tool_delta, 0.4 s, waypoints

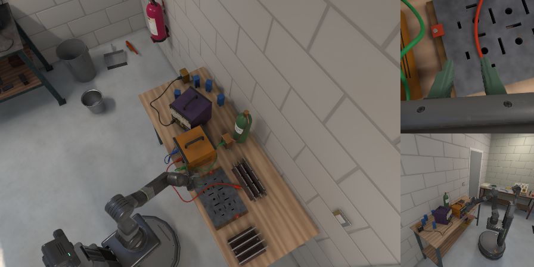R -34 1675 499, 55 81 18, 30 0 -95, 35. Base. Camera 1793, -2 90 44, 100 2 0

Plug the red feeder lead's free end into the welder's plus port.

R601550611494500508500 B500500500
